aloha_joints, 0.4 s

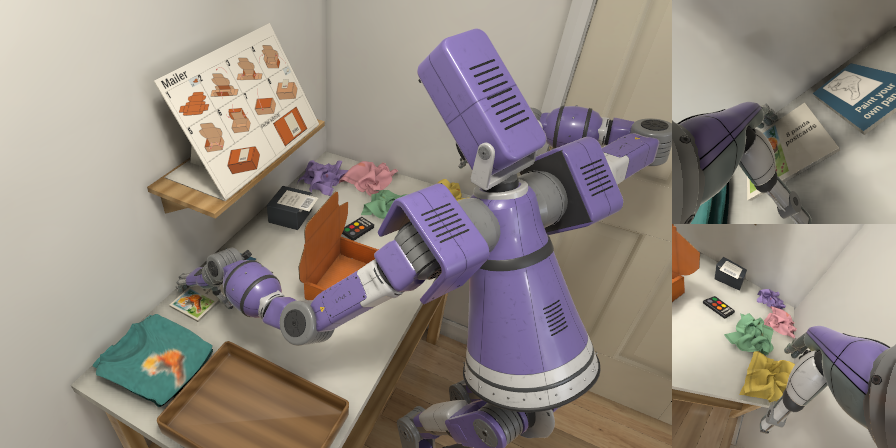R joints 67 95 -50 126 75 -48 23, 424 -338 999, 0 -1 -100, 97 26 0, 96, tips 15 -13 123, 21 106 124, 4 106 125, -13 107 122. L joints 45 39 -2 66 25 -55 19, 553 506 790, 1 1 -100, -88 -48 -1, 96, tips 15 31 112, 21 -124 112, 4 -124 113, -12 -125 110. Torso joints 452. Base. Camera -473 712 1875, 66 -40 -64, -51 -86 1
[0.790, 0.676, -0.043, 1.153, 0.438, -0.962, 0.334, 1.00, 0.015, 0.031, 0.112, 0.021, -0.124, 0.112, 0.004, -0.124, 0.113, -0.012, -0.125, 0.110, 1.167, 1.652, -0.875, 2.191, 1.301, -0.834, 0.407, 1.00, 0.015, -0.013, 0.123, 0.021, 0.106, 0.124, 0.004, 0.106, 0.125, -0.013, 0.107, 0.122, 0.452, 0.000, 0.000, 0.000]

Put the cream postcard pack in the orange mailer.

[0.839, 0.706, -0.040, 1.185, 0.462, -1.046, 0.323, 1.00, 0.015, 0.031, 0.112, 0.021, -0.124, 0.112, 0.004, -0.125, 0.114, -0.012, -0.125, 0.109, 1.167, 1.653, -0.875, 2.192, 1.300, -0.834, 0.408, 1.00, 0.015, -0.013, 0.123, 0.021, 0.105, 0.124, 0.004, 0.106, 0.125, -0.013, 0.107, 0.122, 0.452, 0.000, 0.000, 0.000]
